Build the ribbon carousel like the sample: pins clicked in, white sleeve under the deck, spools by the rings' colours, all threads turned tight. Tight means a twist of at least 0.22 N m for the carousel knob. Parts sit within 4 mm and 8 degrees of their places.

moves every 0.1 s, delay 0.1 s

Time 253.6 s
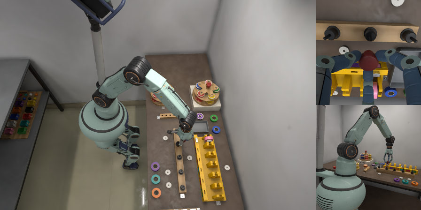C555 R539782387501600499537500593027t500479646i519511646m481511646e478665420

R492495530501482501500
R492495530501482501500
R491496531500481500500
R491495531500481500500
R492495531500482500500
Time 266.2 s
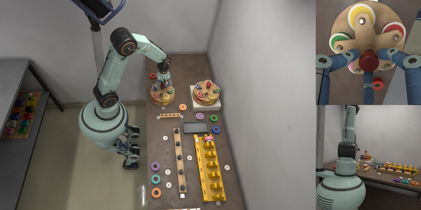C555 R512782487500600499401500515032t500477647i521512647m479512647e462656453

R500500500500470500500t500501499i499499499m505497499
R500501500500489500500t500505498i494495497m506497497
Rt500511496i487491494m513493494
R500500500t500512495i485490493m515493493
R500500500500504500500t500512495
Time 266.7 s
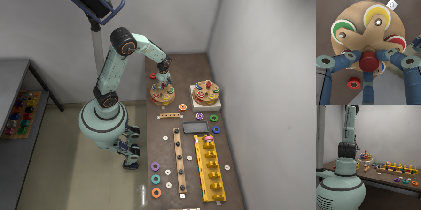C555 R512782487500600499401500488029t500479647i519512647m480511647e462656453

R500500500500523500500
R500500500500544500500m514492493
R500500500500554500500i485492493m514491493
R500500500500554499500t500513494i483491491m516490491
R500500500500555499500t500515493i481490490m517489490
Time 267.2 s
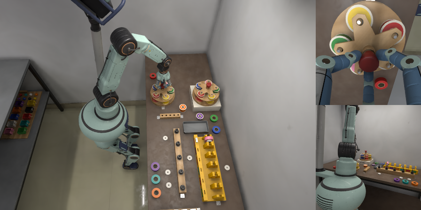C555 R512782486500600500420501560028t500479647i520511647m481511646e462656453

R500500501500555500500t500516493i480489490m518488490
R500499501500555500500m518489490
R500499501500555500500
R500500501500555500500i480490490
R500499501500556499500
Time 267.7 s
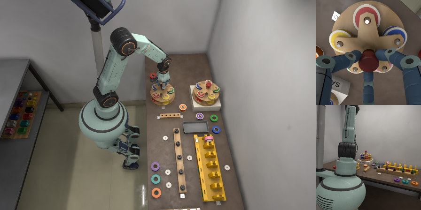C555 R512782486500600499512501599028t500479647i520511646m481511646e462656453

R500499501500555499500
R500499501500554500500
R501499501500554500500
R501499501500555499500
R501499501500555499500
